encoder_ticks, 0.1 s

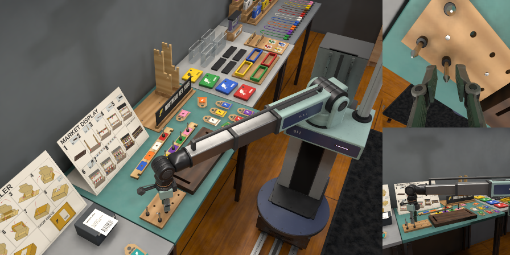R joints 31 88 183 174 0 -89 14, 750 -418 865, 0 1 -100, -70 -71 0, 26. Torso joints 626. Base. Camera 1497 107 2148, -64 -35 -68, -48 87 0
2400,3054,183,174,2050,1038,2205,26,626,0,0,2048

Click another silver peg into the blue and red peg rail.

2400,3038,183,174,2050,1054,2205,26,626,0,0,2048
